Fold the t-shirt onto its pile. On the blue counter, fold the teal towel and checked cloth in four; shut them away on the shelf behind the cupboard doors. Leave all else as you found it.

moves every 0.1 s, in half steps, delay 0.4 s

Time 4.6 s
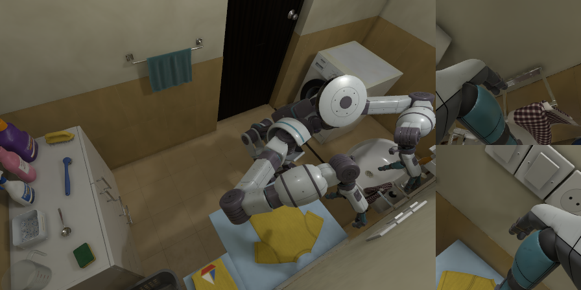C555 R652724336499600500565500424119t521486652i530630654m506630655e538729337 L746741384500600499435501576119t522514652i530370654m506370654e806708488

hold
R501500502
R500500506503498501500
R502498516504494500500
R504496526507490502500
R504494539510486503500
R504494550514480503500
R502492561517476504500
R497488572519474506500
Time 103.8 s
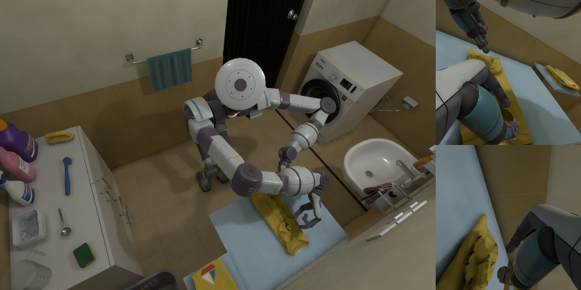C555 R631787341434566463543492410016t521532653i523583655m509554593e549719363 L596793386424550458452502588016t521467653i523416655m509446593e697757519

R454476475519488478500 L537470503503510473500e501440513
R454476475519488478500e392498470 L537470503503510473500
R454480475521488477500e389506473 L537474501503510473500
R456478474519488478500e391526473 L536472499501512474500
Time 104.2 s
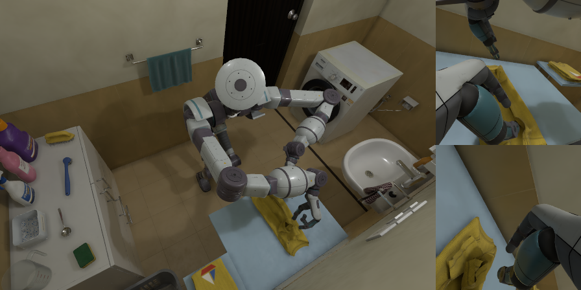C555 R626780338449581469549497413016t521532653i523583655m509554593e531713355 L604787388432564464459508591016t521467653i523416655m509446593e698743523

R454482475519486478500 L536478495500514477500
R453482473519486478500 L537482486499516479500
R453478473521488477500 L538488477497518480500
R456480474522486479500 L537492473497520482500
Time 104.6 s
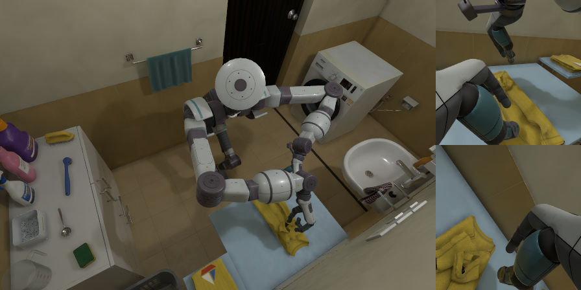C555 R617775333466591477556500417016t521532653i523583655m509554593e509713348 L613781389443576469467513594016t521467653i523416655m509446593e698732526

R456484474518482480500 L536494471496522484500
R458488475514480482500e412526504 L537492469494522485500
R462496478511476485500e421522506 L537494469494522485500
R470498482506472487500e434520508 L537496467494522485500
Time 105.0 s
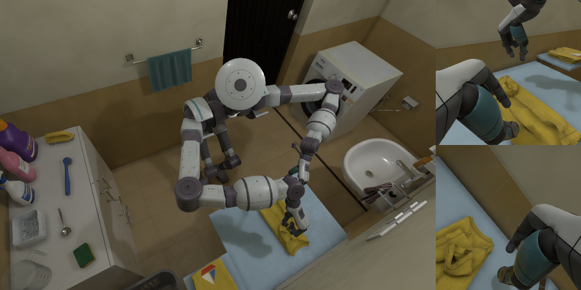C555 R609771328482598487564502424016t521532653i523583655m509554593e487720345 L621778386452584474481518596016t521467653i523416655m509446593e697727526

R474502482503470490500 L537496467494522485500
R475504484501468491500 L537496467496522484500
R475506484503468490500 L535496468496522484500
R475504484503470490500 L535494468494522485500
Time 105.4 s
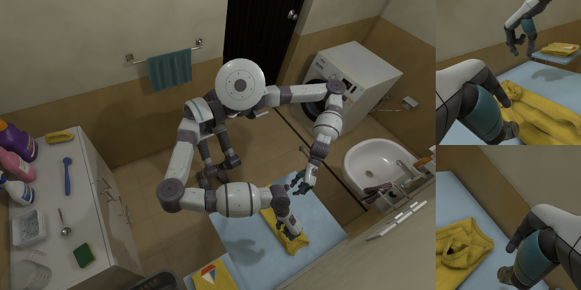C555 R601768323495600494576500435016t521532653i523583655m509554593e469725345 L628777380457588479499523597016t521467653i523416655m509446593e697724522

R475504484501470491500 L535494469494522485500e500504472
R475504486502468493500e465518509 L535496469494522485500e499504468
R475506484502468493500 L535496469494522485500e499506464
R477500483501468491500 L535494468494522485500
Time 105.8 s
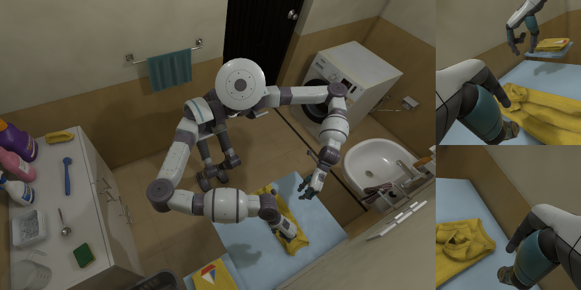C555 R596769320503600495588495453016t521532653i523583655m509554593e458730347 L636776373464591483516525595016t521467653i523416655m509446593e698724515

R475508484503470490500 L535498469494522485500
R475506486503470490500 L535496468494522485500
R475504484502468493500 L535496468496522484500
R475504484502468493500 L535494469496522484500
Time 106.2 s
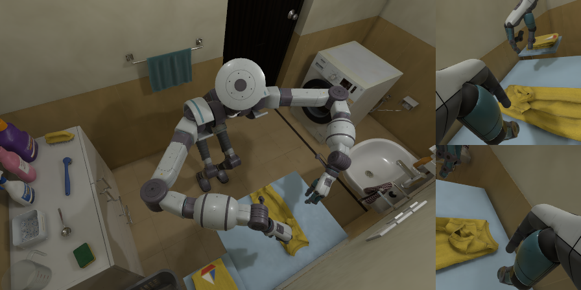C555 R591769317509599495596490474016t521532653i523583655m509554593e451734348 L643775367471594484534526590016t521467653i523416655m509446593e698725509

R477504485502470493500 L532494471494520485500e495498464
R480504486502474493500 L531496473495518487500e494496462
R485502489500478494500e502512499 L524496478496516489500
R488502492500484496500 L518498485499512492500
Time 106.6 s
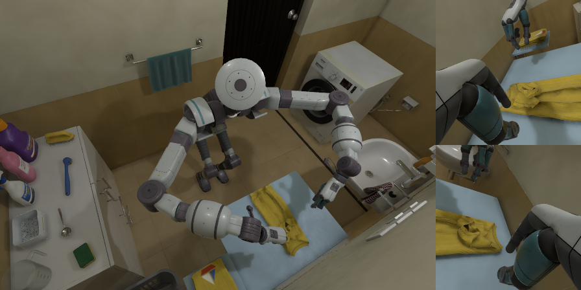C555 R586770313516599499599484496016t521532653i523583655m509554593e447739350 L651774361478596485551524583016t521467653i523416655m509446593e697727501

R494498496501492497500
L504502499499502498500
hold
hold
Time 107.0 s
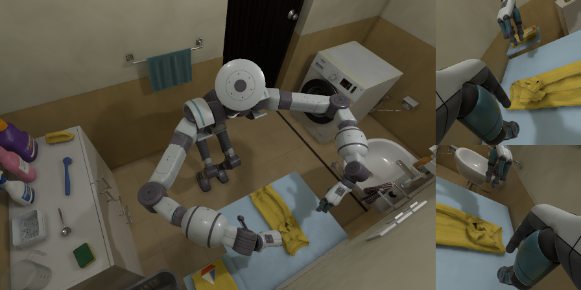C555 R583770311521598502597479513016t521532653i523583655m509554593e446744350 L657773356485598484563522575016t521467653i523416655m509446593e696727493

R499502498501498502500 L489504493502500499500
R500504494501496502500 L475506484503500497500
R501506491500496500500 L460510474505500496500
R499508487500496500500 L449512468505500496500
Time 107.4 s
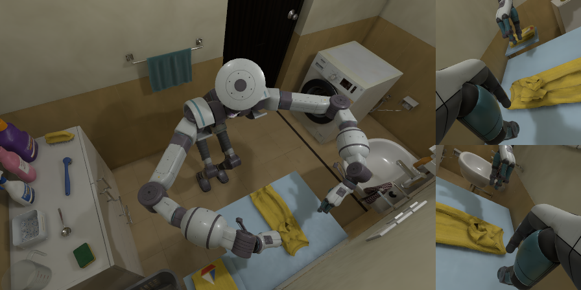C555 R582770310521598503597478515016t521532653i523583655m509554593e446744350 L658773355486598484564521573016t521467653i523416655m509446593e696727492

R499510485500494500500 L442514464505500496500e485484448
R499510485500492500500 L438516461504498494500e482478447
R499510487500494500500 L438516459504498494500e479476444
R501510487500494500500 L435516458504500494500
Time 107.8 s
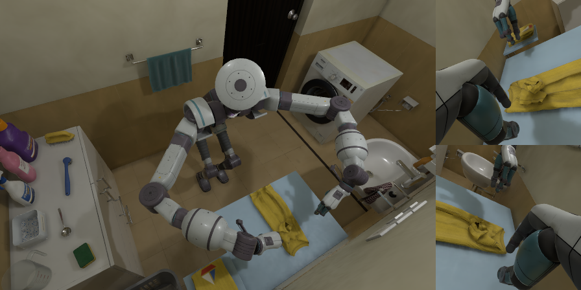C555 R582771309521598504596479517016t521532653i523583655m509554593e448745349 L652775352487598487565518574016t521467653i523416655m509446593e695727488

R501508485500494500500 L435514458505500496500
R501512485501494502500 L436520460507500495500e472486438
R501508485500494500500 L438520459506500493500e470480437
R501508487500492500500 L440522461504500494500e468482439
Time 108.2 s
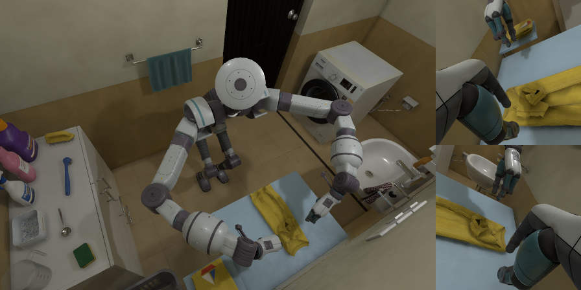C555 R582773306521598505595479521016t521532653i523583655m509554593e450746349 L640778343491599490565513575016t521467653i523416655m509446593e691723477

R499508485498494501500 L444534466504500494500
R501506485498494501500 L453542471504500494500
R499510487501494502500 L462556480506500493500
R501508487501494502500 L475556484505500496500
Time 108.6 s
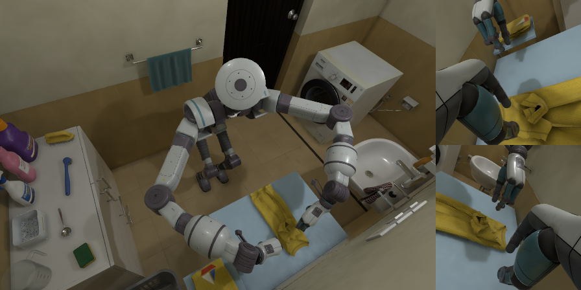C555 R582776303520598506594479526016t521532653i523583655m509554593e453747348 L627782335495600495565507575016t521467653i523416655m509446593e685720463

R502506489500496500500 L483550489503500497500e487512477
R502506493500496500500 L490538495501500497500e490504485
L495518498e494502489
hold
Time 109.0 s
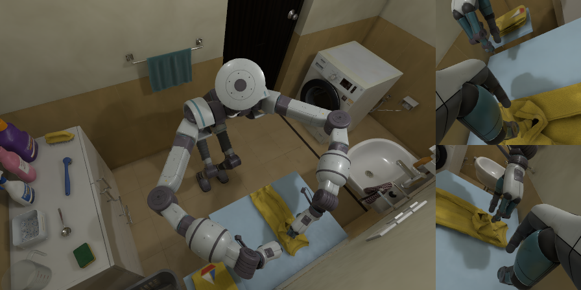C555 R582777301519598507593480530016t521532653i523583655m509554593e457748347 L618791330499600499566501575016t521467653i523416655m509446593e679720452

hold
hold
hold
hold
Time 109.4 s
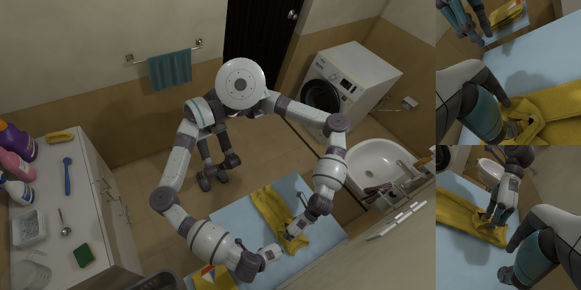C555 R583778299519598507592480532016t521532653i523583655m509554593e459748347 L616798328500600500566500575016t521467653i523416655m509446593e677721448

hold
Lt500499500i500502500
Lt500495500i501506500
hold
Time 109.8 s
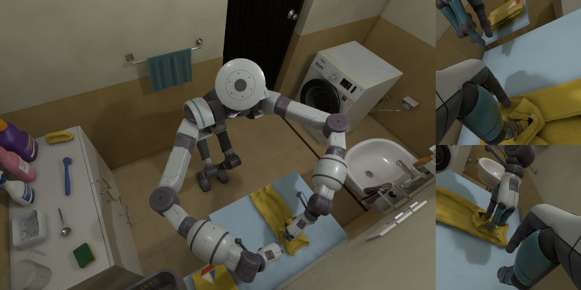C555 R583778299519598507592480532016t521532653i523583655m509554593e459749347 L616798328500600500566500575016t521467653i523416655m509446593e677722448

Li501506500
Lt500496500i501505500
Lt500496500i500505500
Lt500496500i500505500
Lt499496500i500505500
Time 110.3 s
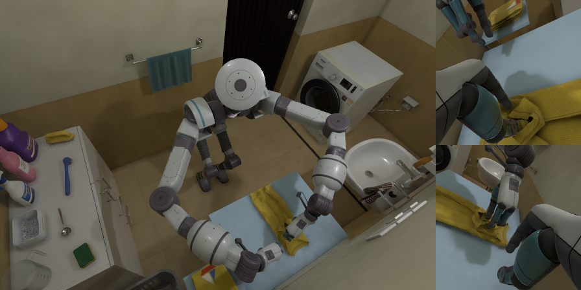C555 R583778299519598507592480532016t521532653i523583655m509554593e459749347 L616798328500600500566500575009t522463653i524422655m509446593e677722448

Lt500496500i501506500
Lt500496500i501506500
Lt500495500i501506500
Lt500495500i501506499
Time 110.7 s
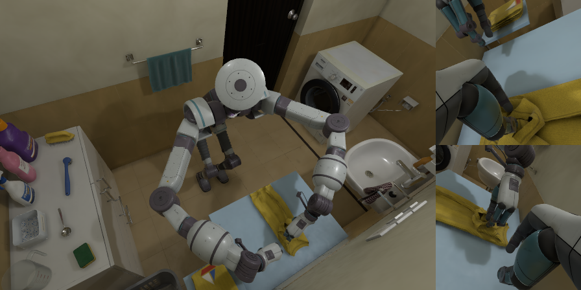C555 R583778299519598507592480532016t521532653i523583655m509554593e459749347 L616798328500600500566500575002t522459653i524427655m509446593e677722448

Lt500495500i501506499
Lt500495500
Lt500494500
Lt500493499
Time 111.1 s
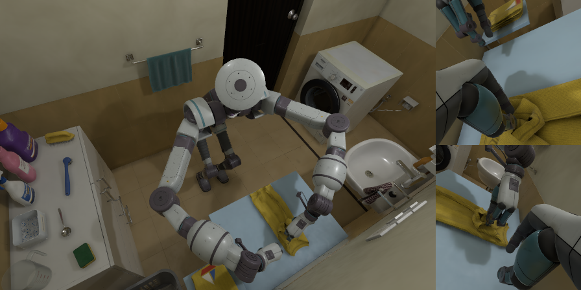C555 R583778299519598507592480532016t521532653i523583655m509554593e459749347 L616798328500600500566500575000t522454653i525434655m509446593e677722448

Lt500494499i500503499
Lt501486495i502513495m500500498
Lt503477491i504522491m500501496
Lt504469487i506529486
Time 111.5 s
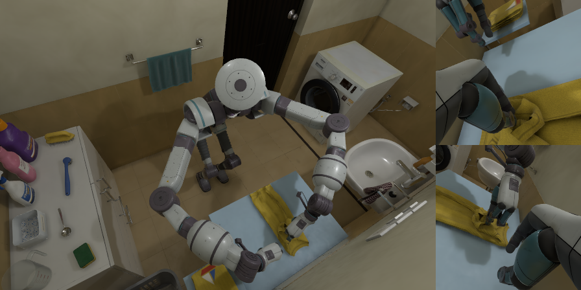C555 R583778299519598507592480532016t521532653i523583655m509554593e459749347 L616798328500600500566500575000t521452655i526437655m509446593e677722448

Li505527487m500500496
Lm500500496
Lm500500496
Lm500500496
Lm500500496
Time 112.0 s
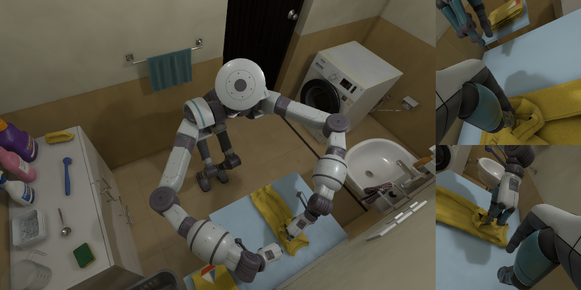C555 R583778299519598507592480532016t521532653i523583655m509554593e459749347 L616798328500600500566500575000t520452654i526439654m509446590e677722448

Lm500500496
Lm500500496
Lm500499497
hold
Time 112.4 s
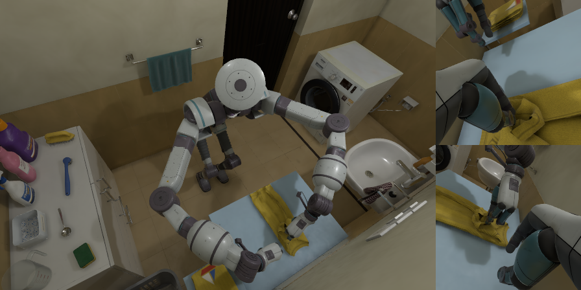C555 R583778299519598507592480532016t521532653i523583655m509554593e459749347 L616798328500600500566500575000t520451654i526438654m509446585e677722448

Lm500498498
hold
hold
L508496503497500503500
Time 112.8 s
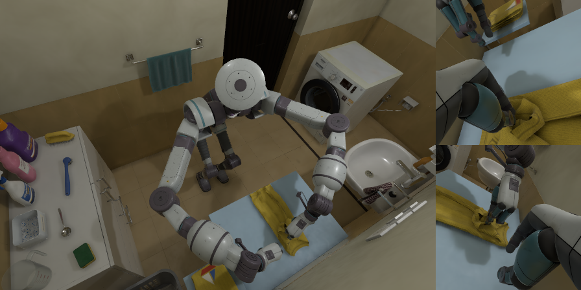C555 R583778299519598507592480532016t521532653i523583655m509554593e459749347 L616798328500600500566500575000t520451654i526438654m509445580e677722448

L515494507494500507500
L527490509490500508500
L530490510487500511500
L530494510486500514500
L528500511484500515500
L527504509484500515500e526538546
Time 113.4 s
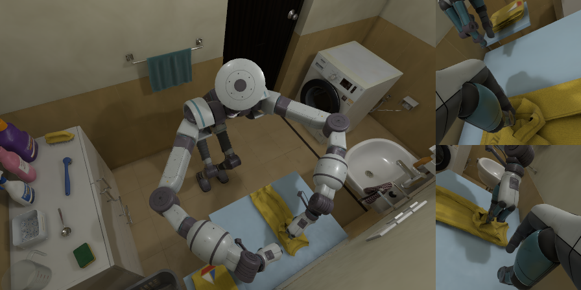C555 R582778299519598507592480532016t521532653i523583655m509554593e459749347 L617797329498600498566503575000t520451654i526438654m509444578e679723450

L524506508484500515500
L522506507484500515500
L521510509484500515500t501498499i499496501m500501504
L523508509484500515500t501499499m500502508
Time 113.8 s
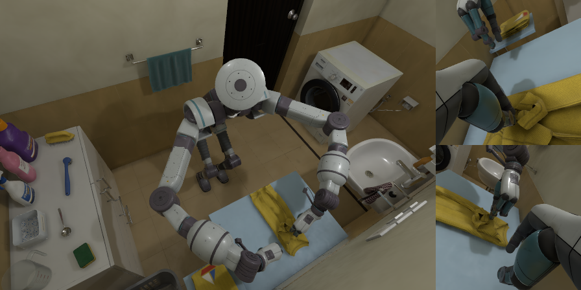C555 R583778299519598507592480532016t521532653i523583655m509554593e459749347 L623796331490599488565516574000t520451654i526438654m509444578e685730459

L520506507486500514500i500496501m500502510
L515504505489500511500t501496498i501502499m500501506
L512504504492500507500t501495499i501504499m500500502
L505502502496500506500t502486495i502513495m500500499
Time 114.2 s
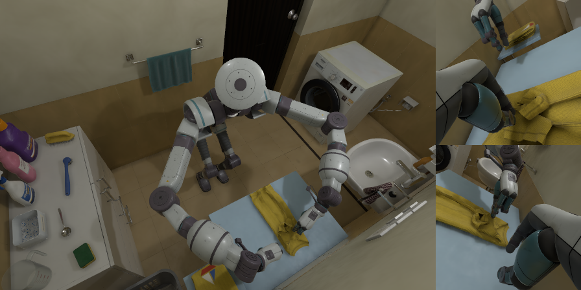C555 R583778299519598507593480532016t521532653i523583655m509554593e459748347 L627797332480595477563530572000t520451654i526437655m509444579e689739468

Lt501492498i501507498m500500496
Lt501497499i500502499
hold
L499498498499502498500i500502499m500499499
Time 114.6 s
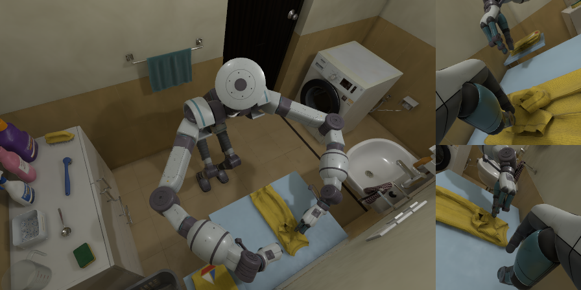C555 R583778299519598507592480532016t521532653i523583655m509554593e459748347 L631797333473591469560541569000t520450653i526434655m509446588e691748474

L493490498505508492500m500499500
L485478499511514485500m500500501
L478470500514518482500e487444460
L479470501516518481500t501498499
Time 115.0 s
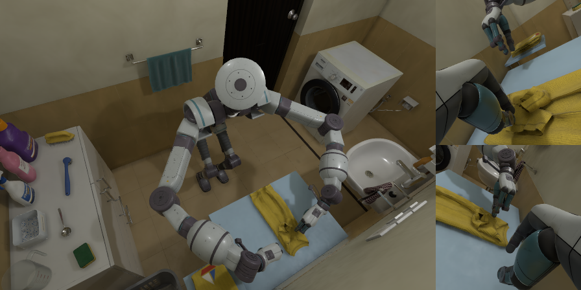C555 R583778299519598507593480532016t521532653i523583655m509554593e459748347 L631797333472591469559542569000t520450653i526434655m509446584e691749474

L482472503518518480500
L481474501516518481500
L478472500516518481500
L481474501514516482500
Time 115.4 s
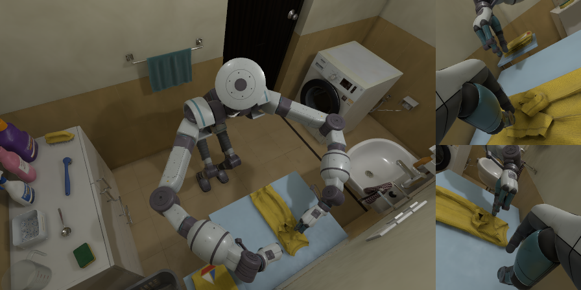C555 R583778299519598507593480532016t521532653i523583655m509554593e459748347 L629794333478594476568533565000t520450653i526434655m509446585e689743469

L487482501510512488500
hold
hold
hold
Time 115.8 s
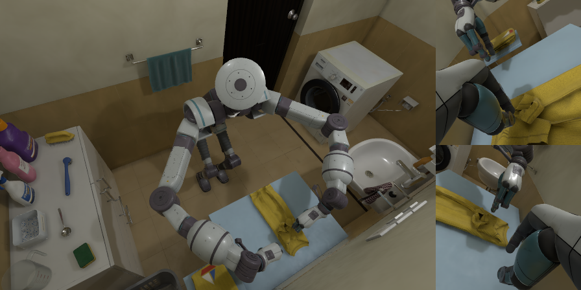C555 R583778299519598507593480532016t521532653i523583655m509554593e459748347 L625789334488599490579516559000t520450653i526434655m509446585e685734459

Lt501500500i500498501m500500502
Lt500514503i499482504m499502514
Lt499530504i500467504m498490542
Lt500553501i503451499m497456563
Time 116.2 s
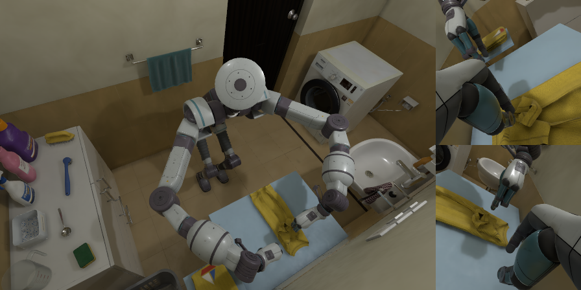C555 R583778299519598507593480532016t521532653i523583655m509554593e459748347 L624787334493600495583509555000t520450653i526434655m509446585e683731455

Lt501548498i505453495m498429554
Lt502537495i504470495m499439528
Lt501519496
Li501489497m500484500
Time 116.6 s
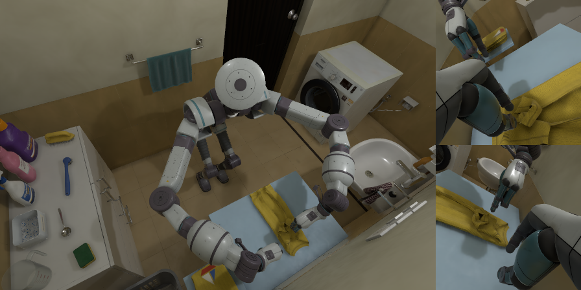C555 R583778299519598507592480532016t521532653i523583655m509554593e459748347 L623787334493600495583509555008t520462655i525418659m508448601e683731455

Lt500503499m500490500
Lt500499500i501495498m500501500
Lt500495501i500503500m500509499
L498500501t500492502i500508501m500511500
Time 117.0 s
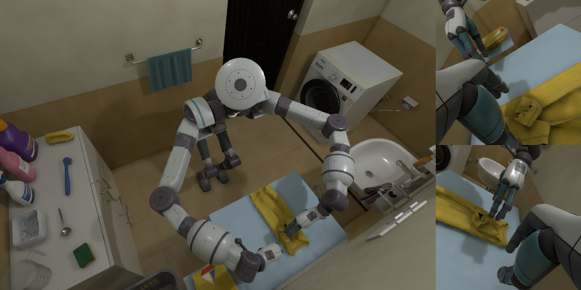C555 R583778299519598507592480532016t521532653i523583655m509554593e459748347 L623787334493600495583509555112t521512652i529379656m506379655e683731455

L496500500502500499500t500490501i500510500m500510500
L494502500503502497500t500489501i500511500m500510500
L491502499t500488500i500511500m500511500e495488491
L491500499501502497500t500489500i500510500m500511500
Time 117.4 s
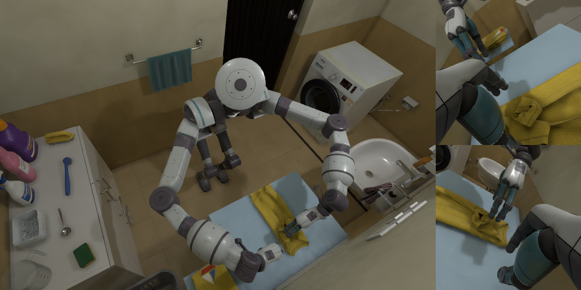C555 R583778299519598507593480532016t521532653i523583655m509554593e459748347 L623787334493600495583509555118t521513652i530373654m506376654e683731455

L494498500501502497500t500489500i500511500m500511500
L494500500503502497500t500489500i500511500m500510500
L494502500503502497500t500489500i500505500m500505500
L491502499503502497500t500491500i500505500m500504500
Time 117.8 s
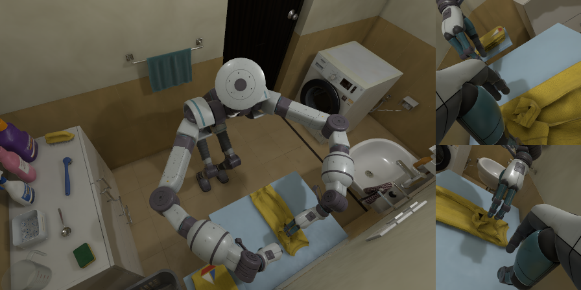C555 R583778299519598507593480532016t521532653i523583655m509554593e459749347 L622787334494600496584507554092t522500653i530386654m506389654e682729454

L491500499t500497500i500504500
L492500501501502497500t500498500
L494500500503502497500t500497500i500503500m500502500
L494500500503502497500t500501500i500501500m499500500
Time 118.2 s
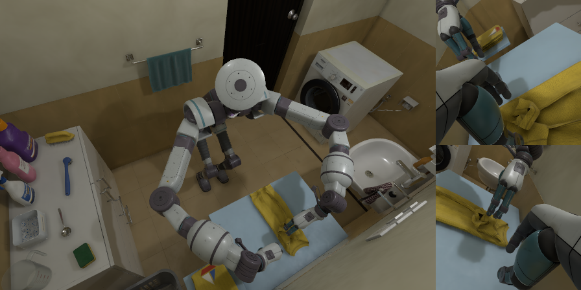C555 R583778299519598507592480532016t521532653i523583655m509554593e459749347 L621787334496600498585504553066t522487653i530399655m506401654e681728453

L494500500501502497500t499500500m500499500
Lt499500500m500499500
L498500501t500499500
hold
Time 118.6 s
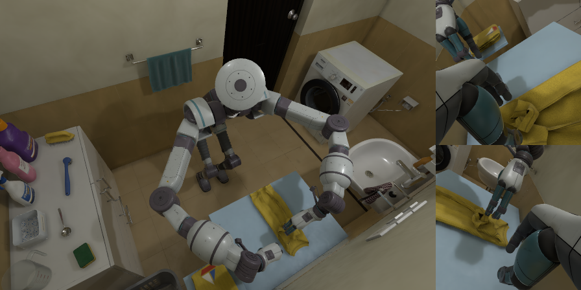C555 R583778299519598507593480532016t521532653i523583655m509554593e459749347 L619787335498600499585502552059t522482653i530403655m506403654e680727451

hold
L499514498
L499526498502500499500
R500500500 L500534500e499512498
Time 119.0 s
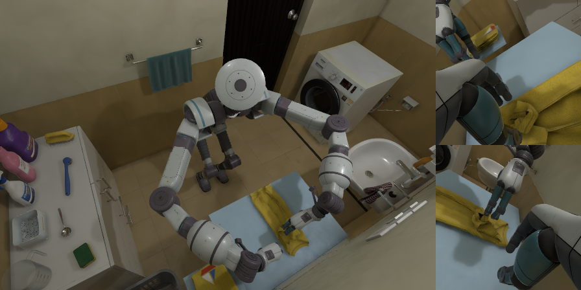C555 R583778299519598507592480532016t521532653i523583655m509554593e459749347 L619787335500600500586500551058t521481653i530403655m506403654e679727450

L500532500e499508498
L498532501e499510498
L498532501
L500532500
L500530500
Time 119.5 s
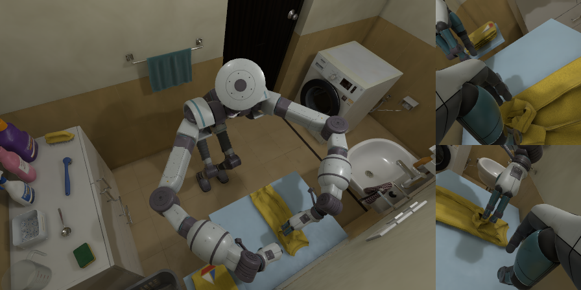C555 R583778299519598507593480532016t521532653i523583655m509554593e459749347 L618791334500600501586500551058t521481653i530403655m506403654e679729450

L500518500
hold
hold
hold
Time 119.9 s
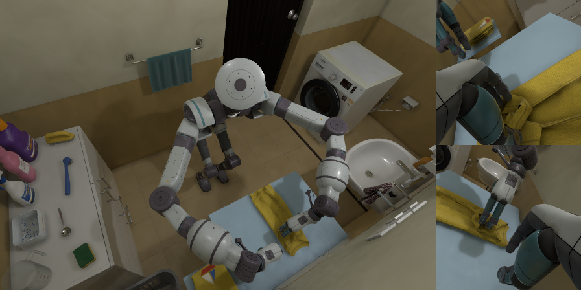C555 R583778299519598507593480532016t521532653i523583655m509554593e459748347 L618798335500600501586500551058t521481653i530403655m506403654e679731449

Lt500498500i500502500m500502500
Lt500495500i500505500m500505500
hold
Lt500495500i500505500m500505500
Lt500496500i500505500m500505500
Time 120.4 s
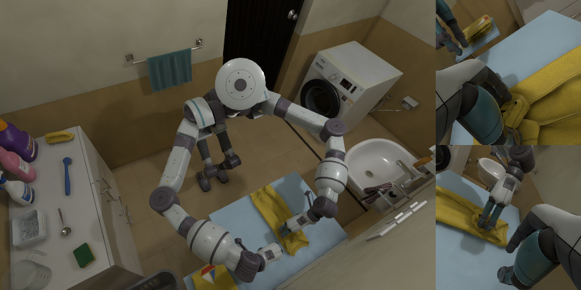C555 R583778299519598507592480532016t521532653i523583655m509554593e459748347 L618800335500600501586500552058t521481653i530403655m506403654e679733449

Lt500496500i500505500m500505500
Lt500496500i500505500m500505500
Lt500495500i500505500m500505500
Lt500495500i500505500m500505500
